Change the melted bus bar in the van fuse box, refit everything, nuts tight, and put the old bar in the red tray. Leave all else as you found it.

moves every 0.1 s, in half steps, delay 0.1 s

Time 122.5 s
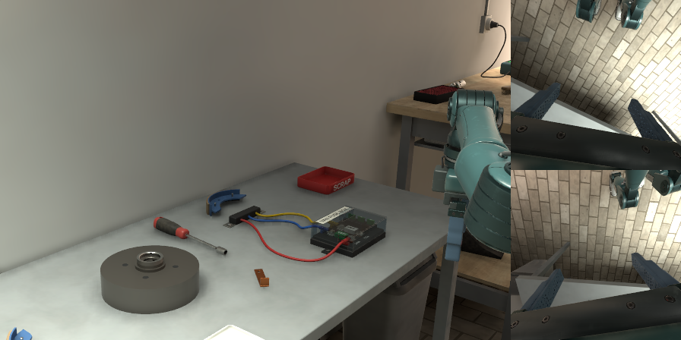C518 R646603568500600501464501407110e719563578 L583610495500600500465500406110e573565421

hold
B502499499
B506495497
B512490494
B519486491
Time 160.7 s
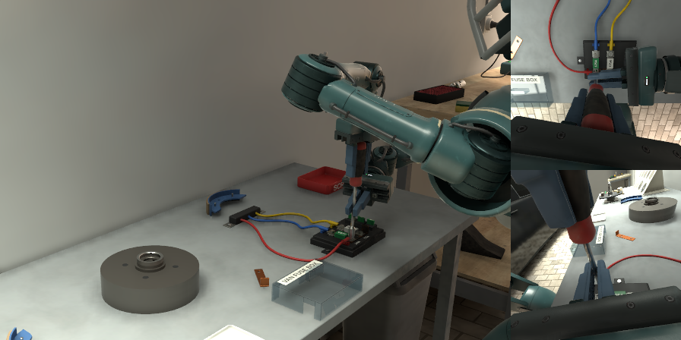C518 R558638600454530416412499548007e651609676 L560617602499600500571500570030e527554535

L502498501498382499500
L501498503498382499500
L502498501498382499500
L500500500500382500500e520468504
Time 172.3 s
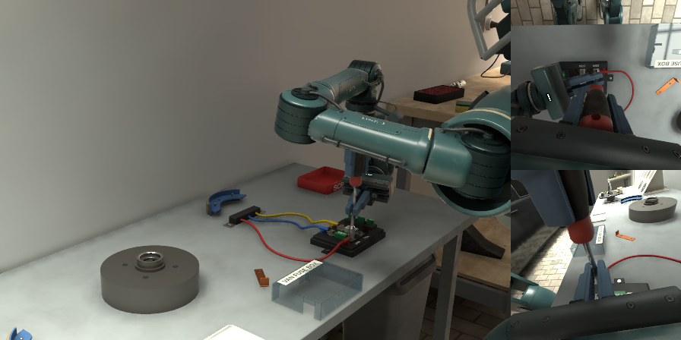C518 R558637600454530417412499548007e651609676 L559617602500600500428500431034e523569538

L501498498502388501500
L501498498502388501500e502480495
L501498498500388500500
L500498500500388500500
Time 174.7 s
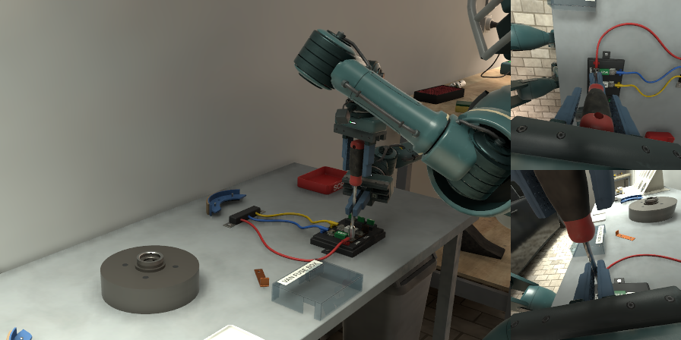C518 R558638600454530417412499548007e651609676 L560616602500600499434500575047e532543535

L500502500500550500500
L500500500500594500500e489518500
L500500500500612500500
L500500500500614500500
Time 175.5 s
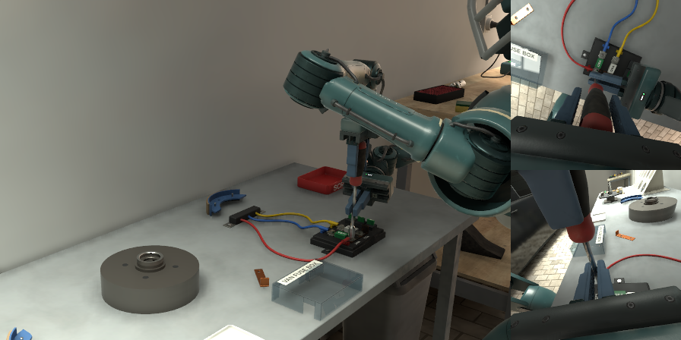C518 R558638600454530417413499548007e651609676 L560616603500600499560501580047e527552536

L500500500500616500500
L500500500500616500500
L500500500500618500500
L500500500498618499500
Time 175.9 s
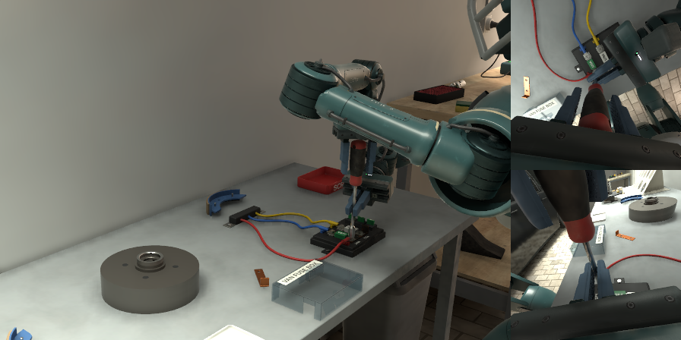C518 R558638600454530417413499548007e651609676 L560616602499600499600501504047e526557536

L500502500498616499500
L500502500501618498500e496516500
L500500500501616498500
L500500500500616500500
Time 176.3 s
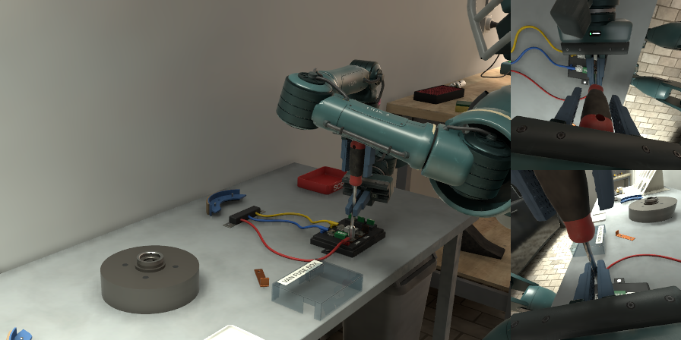C518 R558638600454530417413499548007e651609676 L560617602500600500566500425047e524562537

L500500500500616500500
L500500500498616499500
L500500500500616500500
L500500500500616500500e499508502
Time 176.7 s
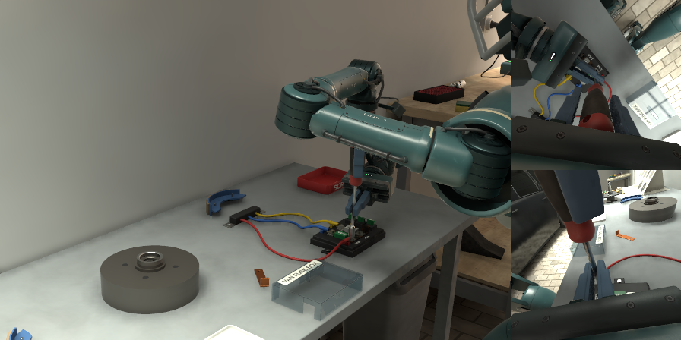C518 R558638600454530417413499548007e651609676 L559617602500600499484499401047e523566537

L501500498500616500500
L500500500500618500500
L500500500500616500500
L500500500500616500500
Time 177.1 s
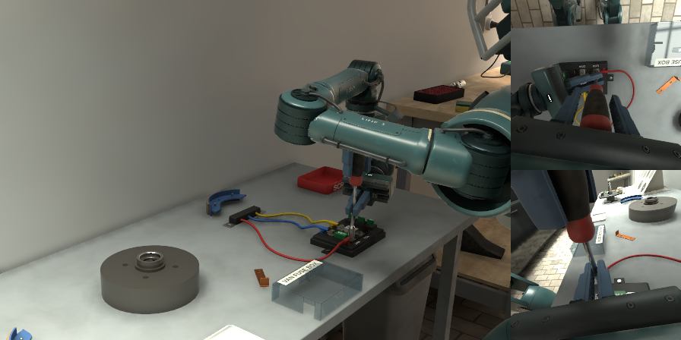C518 R558638600454530417413499548007e651609676 L559617602500600500413500450047e523569537

L500502500498616499500
L500500500499610502460e500508504
L500500500499566502460
L500500500500522500460
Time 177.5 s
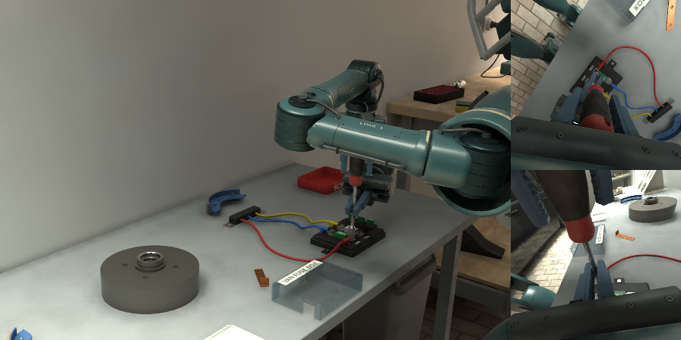C518 R558638600454530417413499548007e651609676 L559617602499600499404500529041e522573538

L500500500500504500464
hold
hold
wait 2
L502498501500476500500
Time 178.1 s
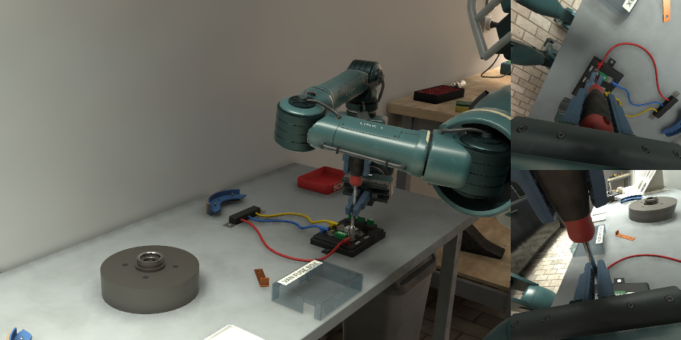C518 R558638600454530417412499548007e651609676 L559617602499600499406500533034e522573538

L502498501500448500500
L500498500502422501500
L500498500502400501500e502482496
L500498500502388501500
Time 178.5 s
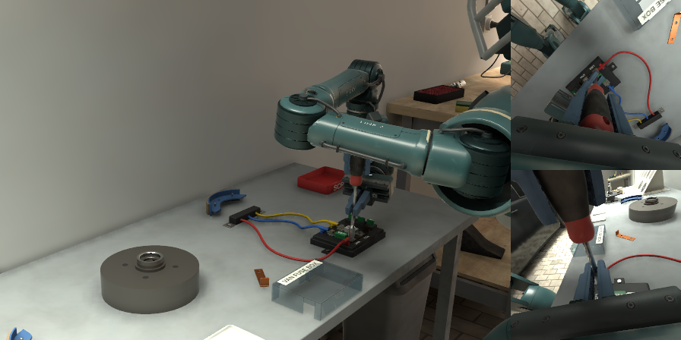C518 R558638600454530417412499548007e651609676 L560617602499600499400499498034e523572538

L500498500500388500500
L500498500500388500500
L500498500500386500500
L500498500500388500500
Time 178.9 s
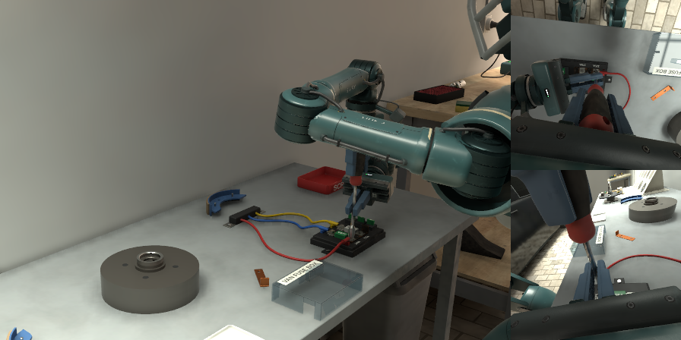C518 R558637600454530417412499548007e651609676 L560616602500600499436499423034e523568538

L500498500499388502500e503478497
L500498500499388502500
L500498500499388502500
L500500500500386500500
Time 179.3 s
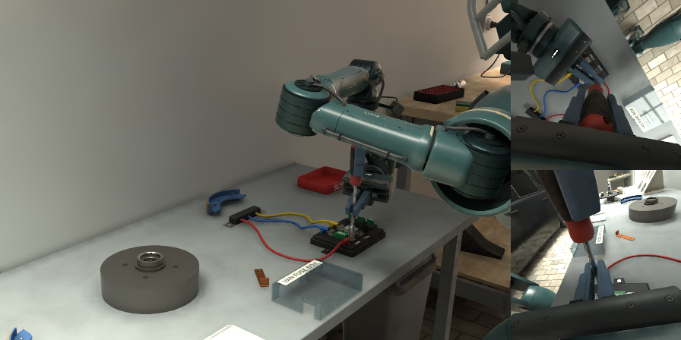C518 R558637600454530417412499548007e651609676 L560616602500600499515499401034e524565537

L501500498500388500500e504478495
L501500498500388500500
L501498498500386500500
L500498500498388499500
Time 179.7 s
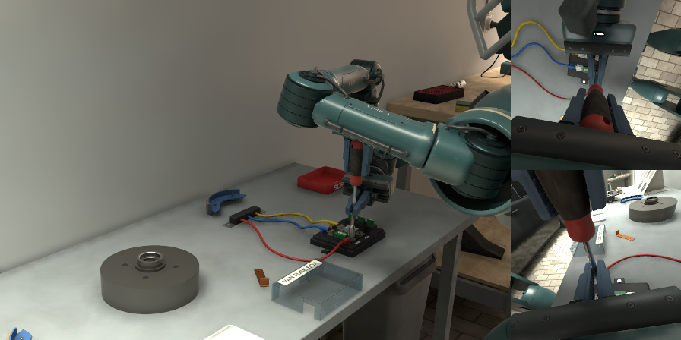C518 R558638600454530417412499548007e651609676 L560616602500600500585500447034e524561536

L500498500498386499500
L501498498498388499500e510474498
L501500498500388500500
L501500498500386500500
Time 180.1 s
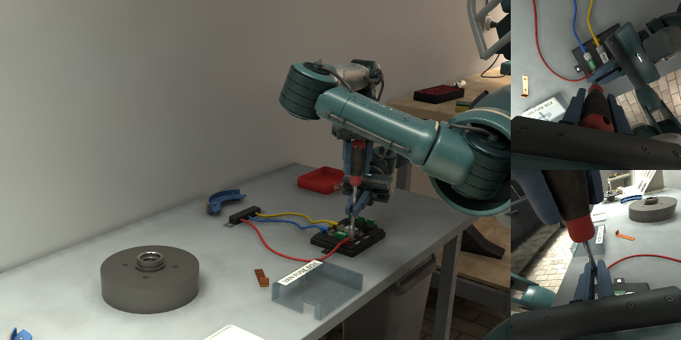C518 R558638600454530417412499548007e651609676 L559616603500600500596500528034e526556536

L501498498498390499500
L501498498498388499500
L503500499500388500500
L503500499500386500500e513470499
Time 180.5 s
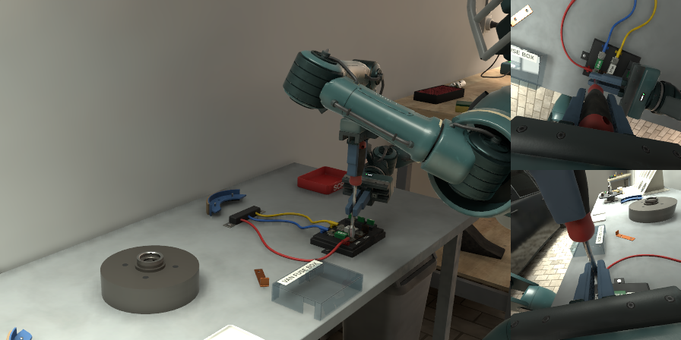C518 R558638600454530417412499548007e651609676 L559616602500600500542500591034e528552535

L500500500500386500500
L500498500501388498500
L500498500500396500513
L502498501500434500500
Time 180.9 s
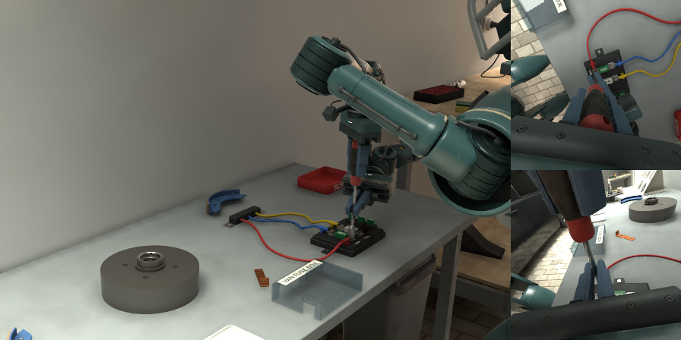C518 R558638600454530417412499548007e651609676 L559616602499600500459500591034e530545535

L500500500500476500500
hold
L500500500500508500500
L500500500498550499500
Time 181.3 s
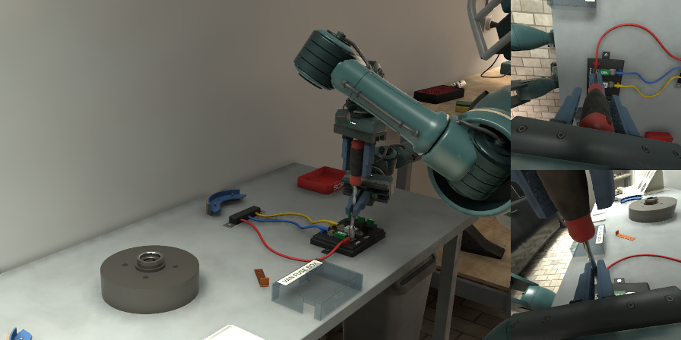C518 R558638600454530417413499548007e651609676 L559616602499600500434500575047e532543535

L500500500498594499500
L500500500500612500500e487522499
L500500500500616500500
L500500500500616500500
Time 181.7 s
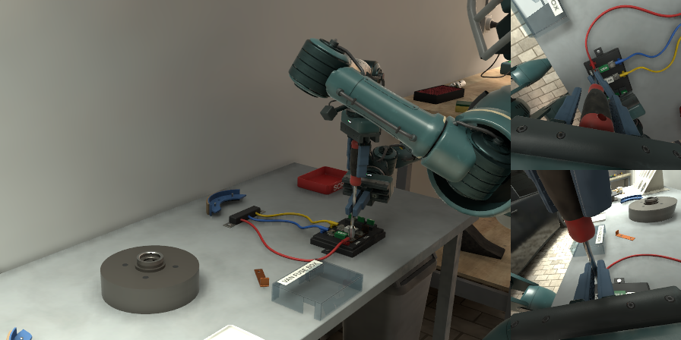C518 R558638600454530417413499548007e651609676 L559616602500600499486501599047e529547535

L500500500500616500500
L500500500498614499500
L500500500498614499500
L500500500500616500500e493518501
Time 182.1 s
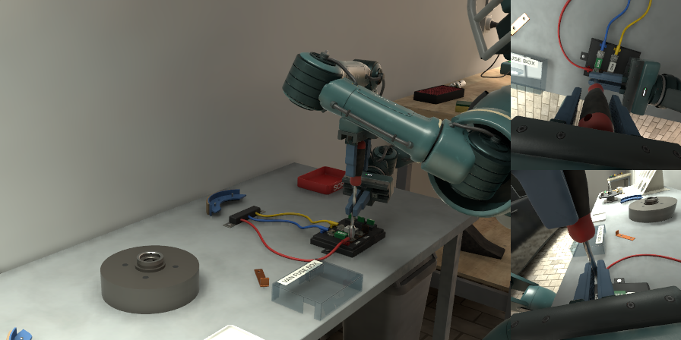C518 R558638600454530417413499548007e651609676 L560616602500600499568501574047e527554536

L500500500500616500500
L500500500500616500500
L500500500499616497500
L500500500499616497500
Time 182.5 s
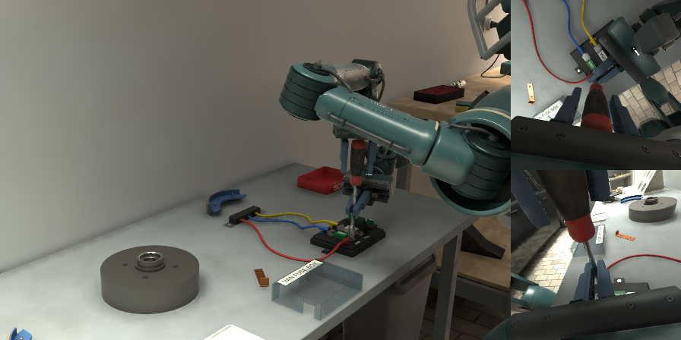C518 R558638600454530417413499548007e651609676 L559616602499600499600501495047e525558536

L500500500500616500500e497516503
L502500501500616500500
L500502500500616500500
L500500500500616500500
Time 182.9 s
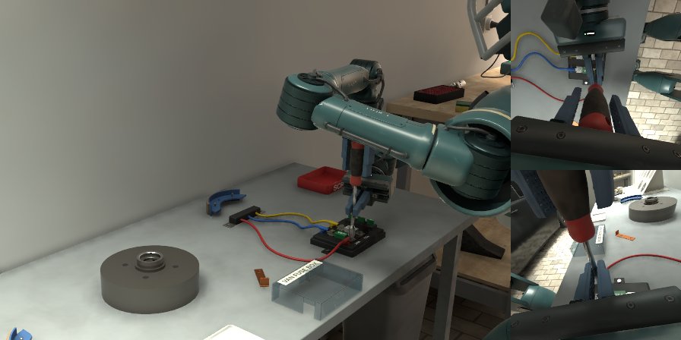C518 R558638600454530417413499548007e651609676 L560616602500600499559499420047e524563537

L500500500500616500500e497512501
L502500501500616500500
L500500500498616499500
L500500500498616499500
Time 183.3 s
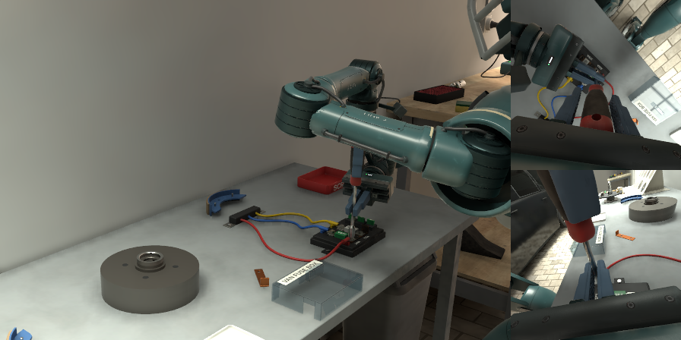C518 R558638600454530417413499548007e651609676 L560616602499600500476500403047e523566537

L500500500500614500500
L500500500500618500500e499508502
L500502500500616500500
L500502500500616500500
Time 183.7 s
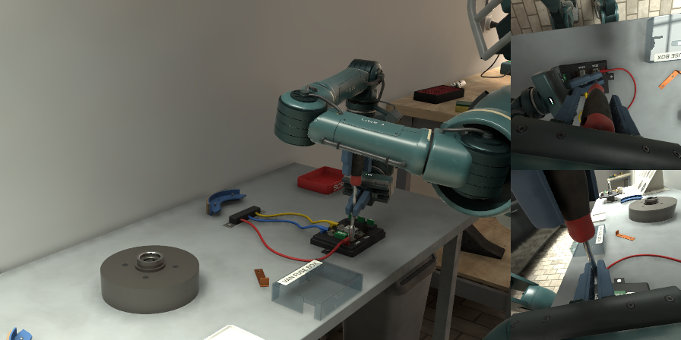C518 R558638600454530417413499548007e651609676 L559616602500600499410499457047e523570538

L500500500498608499460
L500498500498566499460
L502500501500522500460
L500500500502504501464
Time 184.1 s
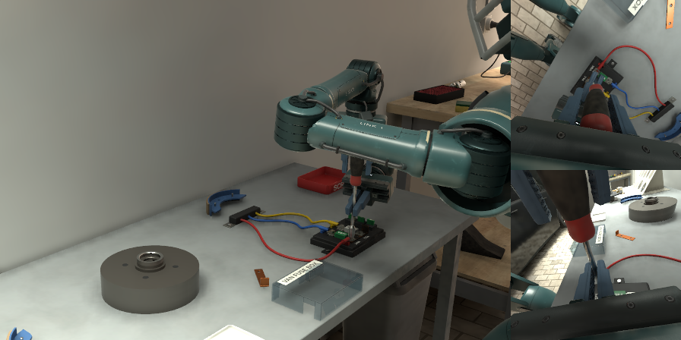C518 R558638600454530417413499548007e651609676 L560616602500600499404500528036e522573538

hold
hold
hold
hold
L499500502500476500500
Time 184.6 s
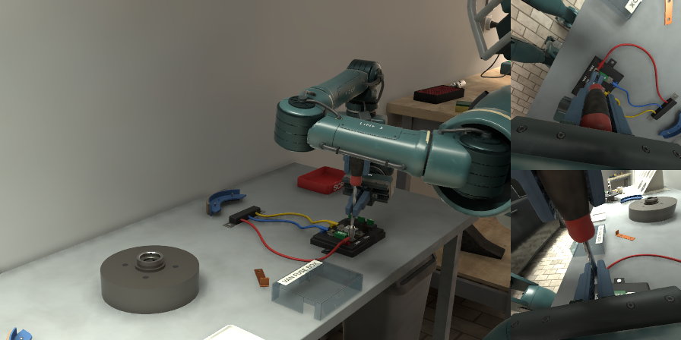C518 R558638600454530417412499548007e651609676 L560616602500600499404500529032e522573538

L501498503500448500500
L500498500500422500500
L500498500500400500500e502482496
L500498500500390500500
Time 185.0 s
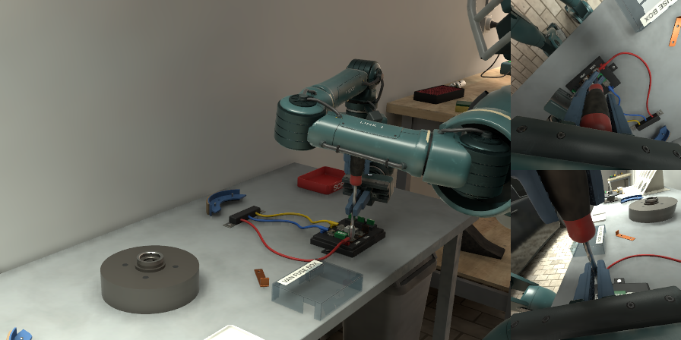C518 R558638600454530417412499548007e651609676 L560616602500600499400500494032e523572538

L500498500499388502500
L500500500499388502500
L501500498500388500500
L499500497500388500500
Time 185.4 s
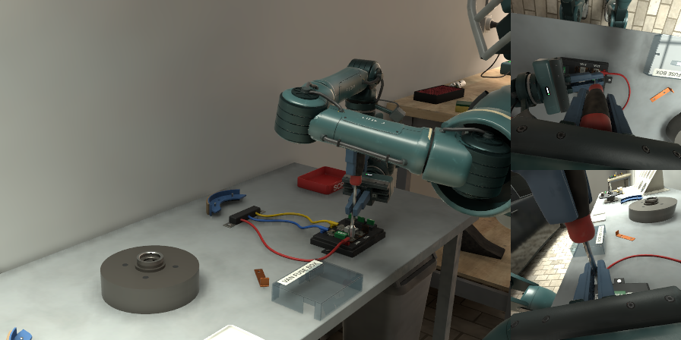C518 R558637600454530417412499548007e651609676 L560616603500600499438499422032e523568538

L501500498500388500500e502480495
L501500498500388500500
L501498498500388500500
L501498498498388499500
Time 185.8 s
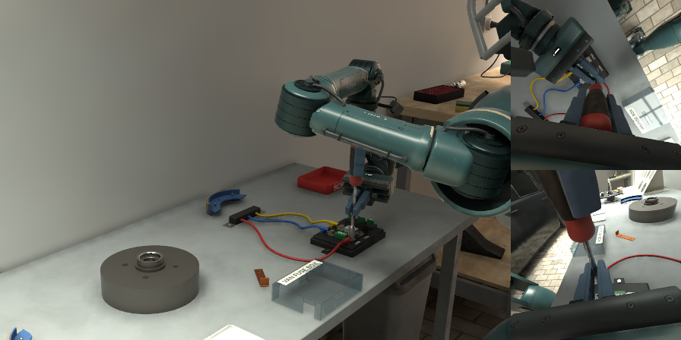C518 R558638600454530417412499548007e651609676 L559616602500600500517500401032e523565537

L500498500498388499500
L501498498498388499500e507476499
R500500500500500500517 L501500498500386500500
L503500499500388500500
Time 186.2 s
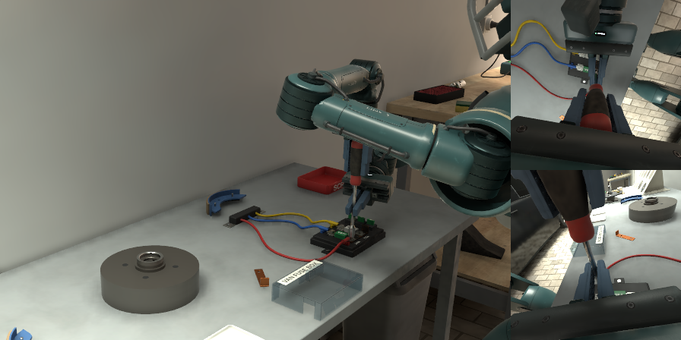C518 R558638600454530417412499548007e651609676 L559616602500600500585500448032e524561536

L503500499498388499500
R503498503 L502500501498388499500
R506496511500500500518 L501500498498388499500e509474500
R512492523 L501498498500388500500
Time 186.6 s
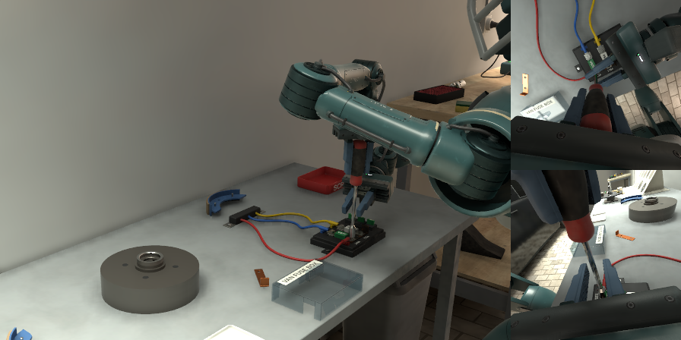C518 R558637600454530417412499548024e651609676 L560616602499600500595501530032e526557536

R519490532 L501498498500388500500
R522488538 L502498501500390500500
R521486538 L502500501500390500500
R516490529 L500500500500388500500e515470500
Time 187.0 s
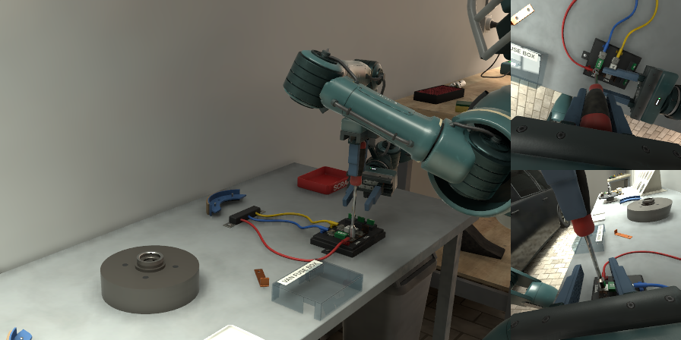C518 R562635607454530417413499548042e657607678 L560616602499600500541501591032e528551536

R512494518 L500498500500388500500
R505496509 L500498500500388500500
R501498503 L500500500500394500500
L500500500500434500500
